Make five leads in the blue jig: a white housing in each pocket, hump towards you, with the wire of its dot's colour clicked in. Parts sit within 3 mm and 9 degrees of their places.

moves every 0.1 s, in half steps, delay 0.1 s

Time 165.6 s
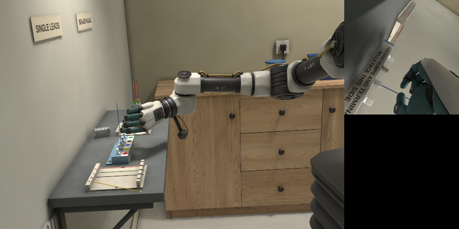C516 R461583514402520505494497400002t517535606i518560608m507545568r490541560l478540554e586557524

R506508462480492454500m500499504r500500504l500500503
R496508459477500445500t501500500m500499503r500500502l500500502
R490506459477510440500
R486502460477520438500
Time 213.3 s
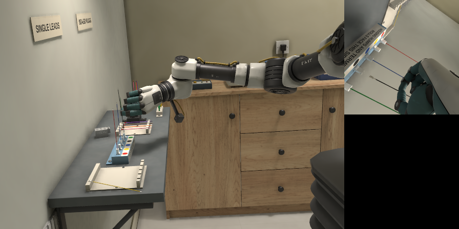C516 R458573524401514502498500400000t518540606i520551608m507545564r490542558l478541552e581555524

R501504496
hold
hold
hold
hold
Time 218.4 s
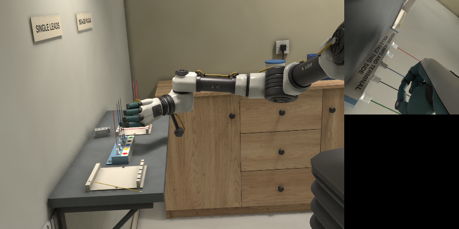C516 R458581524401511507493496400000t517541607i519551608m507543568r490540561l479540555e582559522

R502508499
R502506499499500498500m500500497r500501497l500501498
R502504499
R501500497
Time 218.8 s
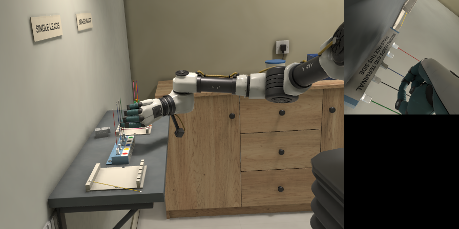C516 R458581524401511507493496400000t517541607i519551608m507543565r490541557l478540552e582559522

R501498497m500501498r500501499l500501499
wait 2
Rt503513491i503488491r500501499
R503498497t501506497i501494497
R506498498t500499500i500501500r500499500
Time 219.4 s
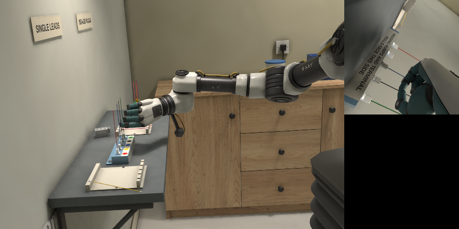C516 R458581524401512507493496400000t517541607i519551608m507544563r490542556l478541551e582559522

R506498498t500497500i500503500r500499501
R509498497t500495500i499505500
R514496491499498498500t500494500i499508500m500499504r500499502l500499503
R521498480498492488500i499505500m500498507r500499506
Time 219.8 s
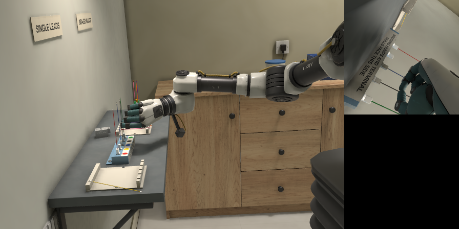C516 R459582524401512507493496400000t517537607i519555608m507544563r490541557l478541551e583558523

R523504462497486478500m499499508r500499504l501498504
R521514440493478462500m499500506r500500503l501499504
R519520421492476446500m500501504r500500502l501499504
R512522411492480435500m500500502l500500504
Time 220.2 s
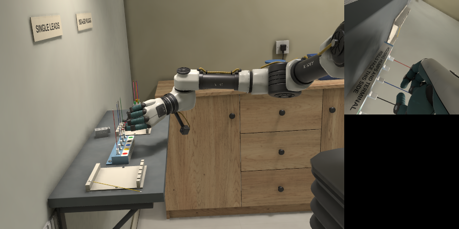C516 R463585515405530495503493400002t517534607i518560608m506543572r491540562l479539557e583558523

R507522411495490430500m500501502r500500502l500500502
R504520414494506428500r500500502l500500501
R502516419494522426500
R497512429492540429500r499500502
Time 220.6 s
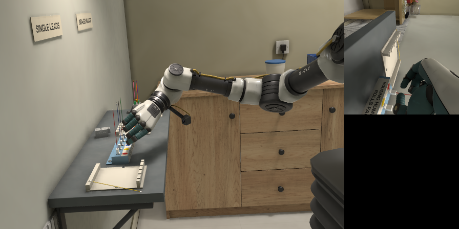C516 R465591497429570489502487401002t517534607i518560608m506544574r491540564l479539559e573569513

R493510437491552431500
R491508444489564436500r500500501
R489506451488572441500
R488506460486580448500
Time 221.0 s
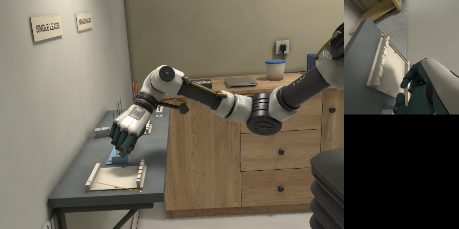C516 R465595486466594502460488409002t517534607i518560608m506544574r490540566l479539559e561578497

R488504464486584452500
R487504469485588457500
R487502469486590460500
R486502471488590466500
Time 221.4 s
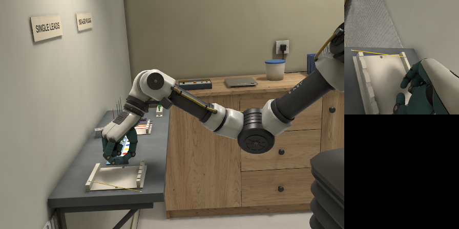C516 R463597479500600500415501447002t517534607i518560608m506544574r490540566l479539559e552583481

R488502472490592470500
R489502474492592475500
R492500475495594479500
R493500473496596482500
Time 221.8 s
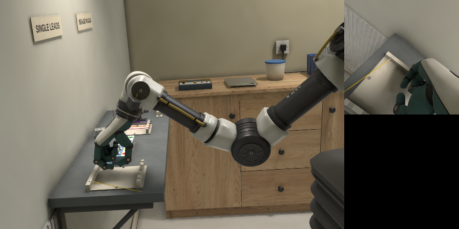C516 R461597473517598487402517505002t517534607i518560608m506544574r490540566l479539559e546583466

R495498472499596485500
R498498471501596491500
R500496470504596494500
R503496467508596499500
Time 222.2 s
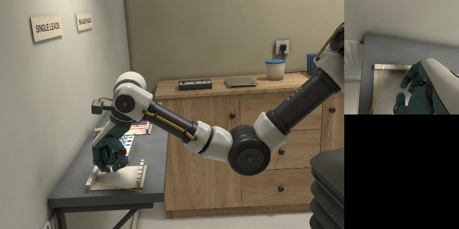C516 R460597467512596475427526563002t517534607i518560608m506544574r490540566l479539559e542582451

R505494465513596506500
R508494461519594512500
R509492459523590517500
R511490458524584521500
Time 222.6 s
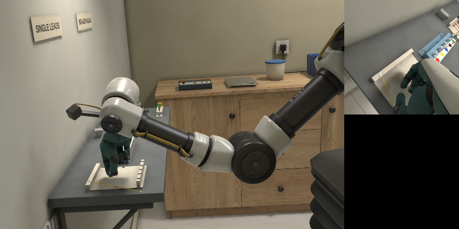C516 R460597460492598482480516597002t517534607i518560608m506544574r490540566l479539559e541579436

R512490462525572523500
R511490471522552520500
R506492481515532514500
R503494490509516507500
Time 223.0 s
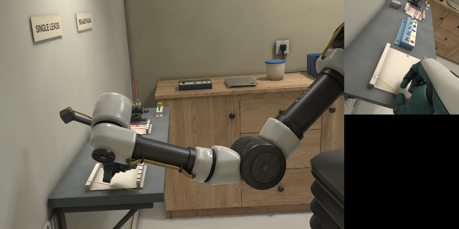C516 R461595454475597504522502597002t517534607i518560608m506544574r490540566l479539559e542577427

R502496495
hold
hold
hold
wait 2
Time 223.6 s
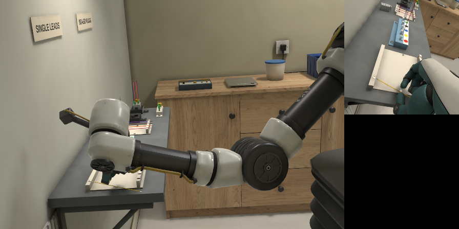C516 R461595454473596508527500596002t517534607i518560608m506544574r490540566l479539559e542577426

R502498499
hold
hold
R502496499
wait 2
R503500501
R504506505500502500500
R505514509
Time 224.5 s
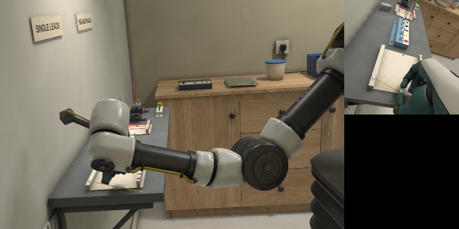C516 R461596454473596508527500596002t517534607i518560608m506544574r490540566l479539559e542577427

R506518511
R505522509
R505520507
R503514503
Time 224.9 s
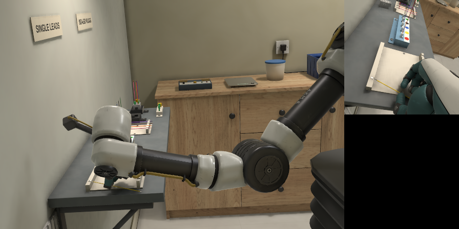C516 R462601456474596508528500596002t517534607i518560608m506544574r490540566l479539559e544579428

R502506499
hold
hold
R504498499
hold
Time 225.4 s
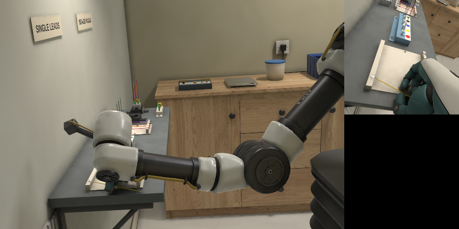C516 R461602457474596508528500596002t517534607i518560608m506544574r490540566l479539559e544580428

hold
Rt501505500i501494500
hold
Rt500504500i501494500
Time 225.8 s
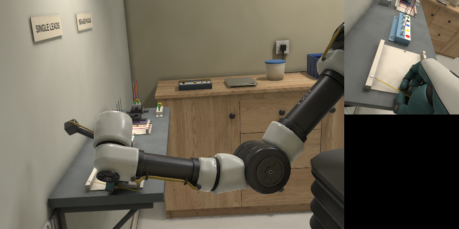C516 R462602457474596508528500596000t518538607i519555609m506544574r490540566l479539559e544580428

Ri501496499
Ri500497499
Rt500504500
Rt500501499i500498499
